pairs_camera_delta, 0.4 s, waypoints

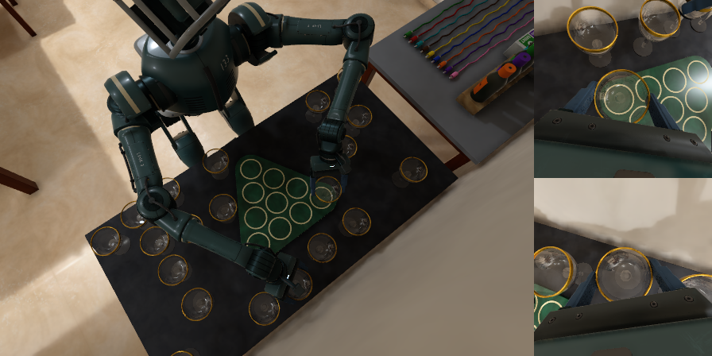R 91 313 889, 51 49 70, -40 86 -31, 90. L 196 38 971, 6 81 58, -99 10 -5, 86. Base. Camera 1044, 1 -33 -94

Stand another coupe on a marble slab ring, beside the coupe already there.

R: position x=+0 y=+0 z=-1 rotation rx=-0.1 ry=+0.1 rz=+0.0 grip=-8 | L: position x=+0 y=+1 z=+2 grip=+11 | base forward=+0 left=+0 turn_left=+0.0
